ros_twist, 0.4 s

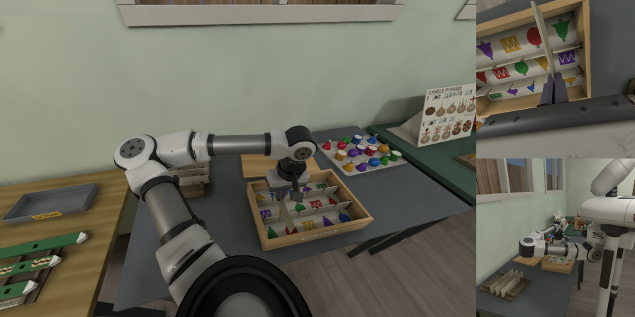R 548 -109 127, 0 1 -100, -27 96 1, 2. Base. Camera 252 6 582, 71 5 -70, 8 -100 0

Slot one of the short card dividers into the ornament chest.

twist: {linear: {x: 0.003, y: 0.000, z: -0.008}, angular: {x: 0.01, y: -0.10, z: 0.00}}
gripper: {position: 0.000}
cmd_vel: {linear: {x: 0.000, y: 0.000}, angular: {z: 0.000}}
